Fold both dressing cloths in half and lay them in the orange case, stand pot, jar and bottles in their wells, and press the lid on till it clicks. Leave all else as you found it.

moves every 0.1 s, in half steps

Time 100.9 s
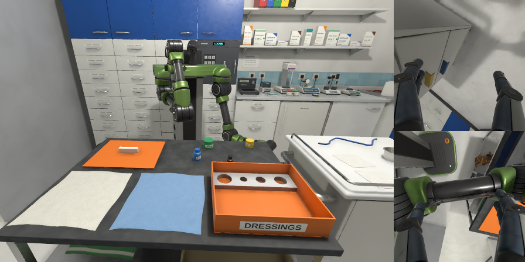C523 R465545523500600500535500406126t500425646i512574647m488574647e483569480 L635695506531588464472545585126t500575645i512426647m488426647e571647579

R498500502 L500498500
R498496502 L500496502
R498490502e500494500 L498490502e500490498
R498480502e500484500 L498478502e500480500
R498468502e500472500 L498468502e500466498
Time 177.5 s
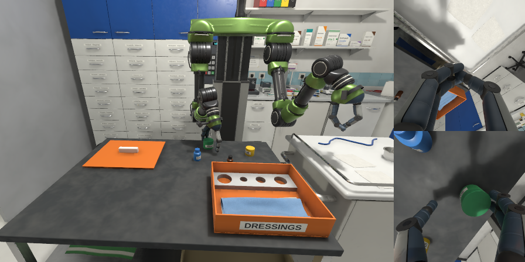C523 R520599446496600506453493588094t500450648i512562647m488561647e506589530 L635558400503598478562481423000t500500640i512500644m488504642e619575478

Rt500514500i500497500m500498500
Rt500514499i500498500
Rt500514499
Rt500514498
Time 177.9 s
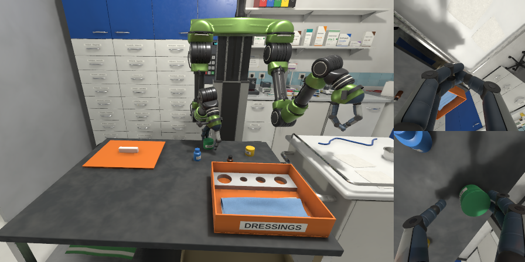C523 R520599446496600506453493588075t500468648i512559647m488560647e506589530 L635558400503598478562481424000t500500640i512500644m488504642e619575478

Rt500513498
Rt500512498
Rt500511498
Rt500510498
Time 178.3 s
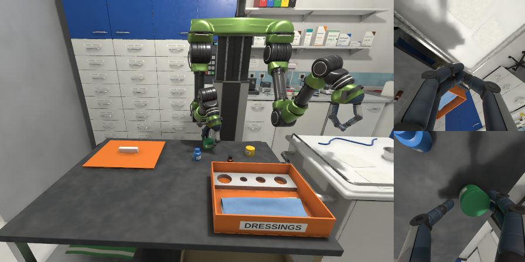C523 R520599446496600506453493588059t500483645i512559647m488560647e506589529 L635558400503598478562481424000t500500640i512500644m488504642e619575478

Rt500510498
Rt500509498
Rt500509497
Rt500509497
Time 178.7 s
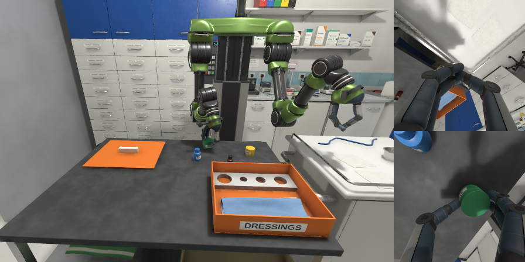C523 R520599446496600506453493588048t500494643i512559647m488560647e506589529 L635558400503598478562481423000t500500640i512500644m488504642e619575478

Rt500509497
R500492502t500509496i500499500m500498500
R500482502t500510495i500497500m500496500
R500464502t500511494i500494501m500494501
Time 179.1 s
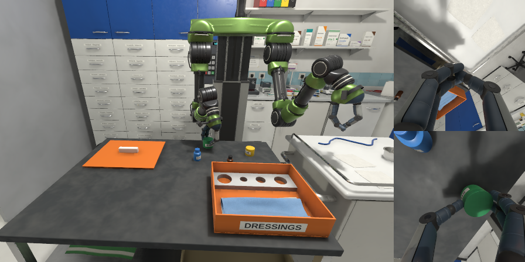C523 R520598446496600506453493588045t500500641i512563646m488563646e506589529 L635558400503598478562481424000t500500640i512500644m488504642e619575478

R500444502t500510494i500492501m500492501
R500428498500498500500i500490502m500490502
R502420494500496500500t500509494
R505424476500488500500
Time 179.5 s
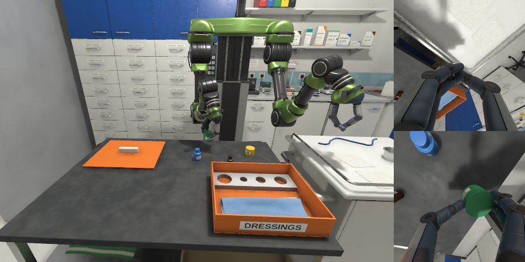C523 R520587445496600506452493588044t500502640i512563646m488563646e507588521 L635558400503598478562481424000t500500640i512500644m488504642e619575478

R513434450500476500500
R518452415500460500500
R525470385500444500500
R530484363500434500500
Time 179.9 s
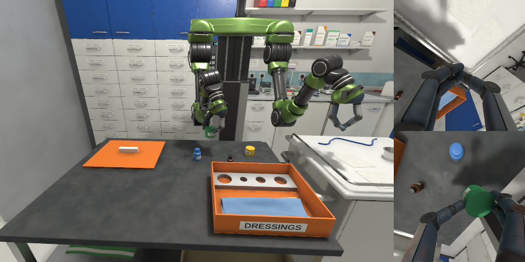C523 R523578433495600505436493576044t500502640i512563646m488564646e509584502 L635558400503598478562481424000t500500640i512500644m488504642e619575478

R534492351500430500500
R534496347500428500500
R536498345500426500500
R534500353500428500500
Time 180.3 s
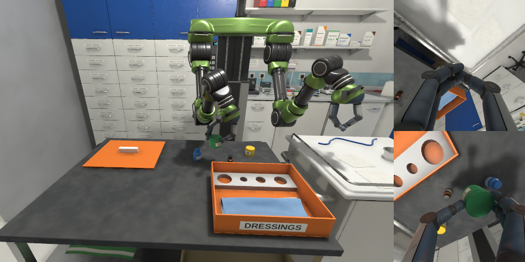C523 R529577406492600504410491543044t500502640i512563646m488564646e511574479 L635558399503598478562481424000t500500640i512500644m488504642e619575478

R532504365500434500500
R525512389498446500500
R520522417498460500500
R512534446498474500500
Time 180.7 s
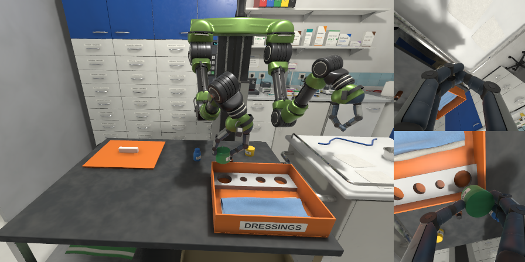C523 R534579386491600501401491510044t500502640i512563646m488564646e513561464 L635558399503598478562481424000t500500640i512500644m488504642e619575478

R507544470498484500500
R502548486
R500544498
R500532502
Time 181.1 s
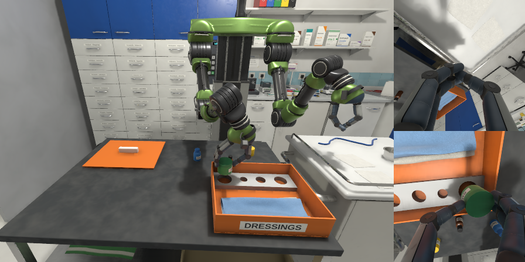C523 R535587381490600500401490503044t500502640i512563646m488564646e514560463 L635558400503598478562481424000t500500640i512500644m488504642e619575478

R500516502500500500500
hold
hold
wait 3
R498496504
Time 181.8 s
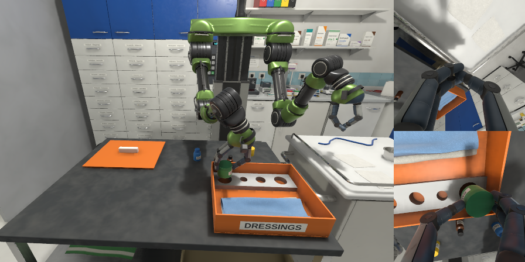C523 R535589381490600500401490503044t500502640i512563646m488564646e514560463 L635558400503598478562481423000t500500640i512500644m488504642e619575478

hold
hold
hold
R500500502498500502500
R502504502498500506500
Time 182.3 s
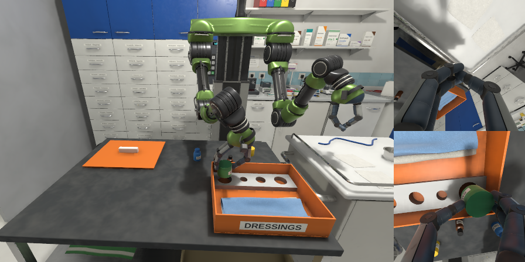C523 R535589381490599500401490503044t500502640i512563646m488564646e514560463 L635558400503598478562481424000t500500640i512500644m488504642e619575478

R504512504496500508500
R504518504496500508500
R504522504
R500524504
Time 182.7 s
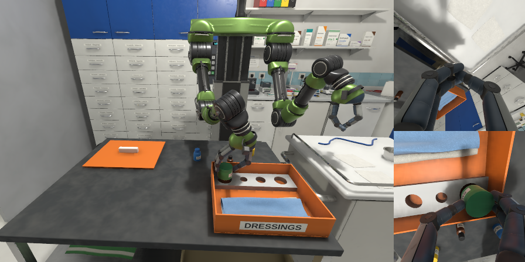C523 R536592382486599498401486503044t500502640i512563646m488564646e515561465 L635558400503598478562481424000t500500640i512500644m488504642e619575478

R500524504
R500524502
R500522502
R498522502
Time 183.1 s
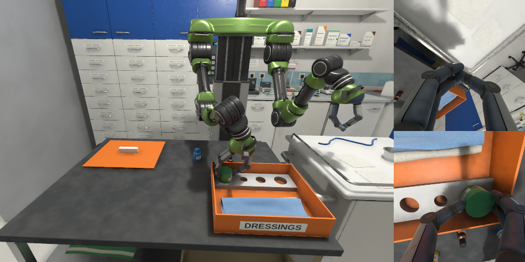C523 R536596382486599498401486503044t500502640i512563646m488564646e515563466 L635558400503598478562481423000t500500640i512500644m488504642e619575478

R498520502
R498514502
hold
R500502502
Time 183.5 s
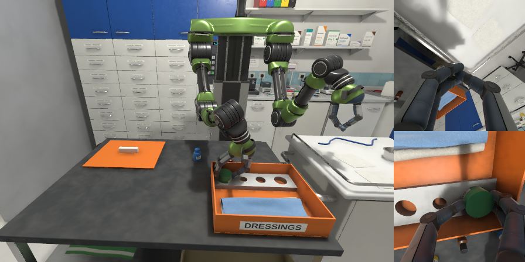C523 R536599382486599498401486503044t500502640i512563646m488564646e515563466 L635558400503598478562481424000t500500640i512500644m488504642e619575478

hold
hold
hold
Rt500490504i500492501m500491501
Rt500489505i500490502m500490502
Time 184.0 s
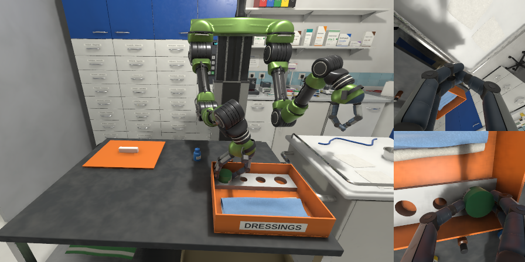C523 R536599382485599498401486503045t500501640i512563646m488563646e515563466 L635558400503598478562481423000t500500640i512500644m488504642e619575478

Rt500488506i500490502m500490502
Rt500489503i500490501m500490501
Ri500491501m500490501
hold
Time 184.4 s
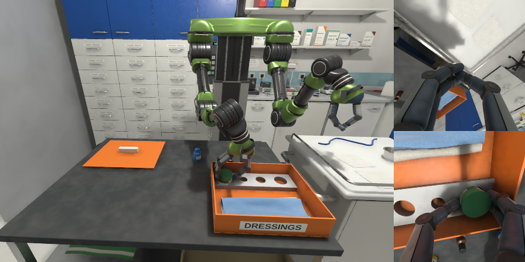C523 R535598382485599498401486504050t500491644i512558647m488558646e515563466 L635557400503598478562481423000t500500640i512500644m488504642e619575478

R506504504500500500500t500491502i500494501m500493502
hold
R506504504
hold
